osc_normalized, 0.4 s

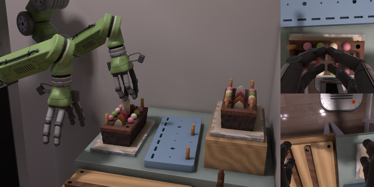R 337 -153 117, 0 0 -100, 0 100 0, 126, tips 18 -74 147, 18 74 147, -18 74 147, -18 -74 147. L 446 106 161, 26 1 -96, 7 -100 0, 0, tips 18 6 146, 18 -7 146, -18 -10 146, -18 7 147. Base. Camera 919 -1035 587, -34 89 -32, 93 36 0

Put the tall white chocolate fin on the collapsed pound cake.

[0.000, 0.000, 0.000, 0.000, 0.000, 0.000, -1.00, 0.000, 0.000, 0.000, 0.000, 0.000, 0.000, 0.000, 0.000, 0.000, 0.000, 0.000, 0.000, -0.003, 0.000, -0.047, 0.002, -0.002, 0.013, 1.00, 0.000, 0.000, 0.000, 0.000, 0.000, 0.000, 0.000, 0.000, 0.000, 0.000, 0.000, 0.000, 0.000, 0.000, 0.000]
